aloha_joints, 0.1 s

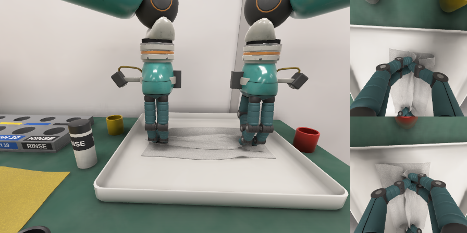R joints 102 57 -85 99 -88 77 65, 503 -150 842, -2 0 -100, -100 3 2, 0, tips 0 -4 141, 12 7 145, -12 4 145. L joints 108 39 -87 88 -86 77 68, 505 31 844, -1 0 -100, 100 -5 -2, 0, tips 0 7 142, 12 0 145, -12 -1 144. Torso joints 427. Base. Head 0 20. Camera 195 0 1001, 94 0 -34, 0 -100 0
[1.888, 0.684, -1.524, 1.536, -1.495, 1.347, 1.195, 0.00, 0.000, 0.007, 0.142, 0.012, 0.000, 0.145, -0.012, -0.001, 0.144, 1.783, 1.001, -1.482, 1.724, -1.529, 1.345, 1.137, 0.00, 0.000, -0.004, 0.141, 0.012, 0.007, 0.145, -0.012, 0.004, 0.145, 0.427, 0.000, 0.000, 0.000, -0.001, 0.350]

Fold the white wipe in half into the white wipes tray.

[1.887, 0.690, -1.525, 1.544, -1.496, 1.348, 1.200, 0.00, 0.000, 0.004, 0.141, 0.012, -0.001, 0.143, -0.012, -0.003, 0.144, 1.785, 0.998, -1.486, 1.723, -1.533, 1.350, 1.149, 0.00, 0.000, -0.003, 0.141, 0.012, 0.004, 0.143, -0.012, 0.003, 0.143, 0.426, 0.000, 0.000, 0.000, -0.001, 0.350]
